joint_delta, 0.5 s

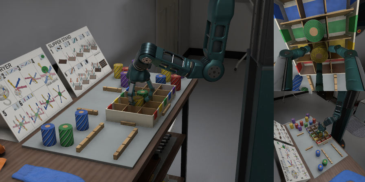R joints -9 -2 117 -41 -93 -123, 397 -33 85, 4 -7 -100, -52 85 -9, 58, tips 0 -37 152, 32 19 152, -32 19 152. Torso joints 718. Base. Camera 341 1418 729, 4 -92 -39, -100 -3 -2

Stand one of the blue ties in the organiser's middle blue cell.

R478593510481400453501t500500500i500500500m500500500 B500500500
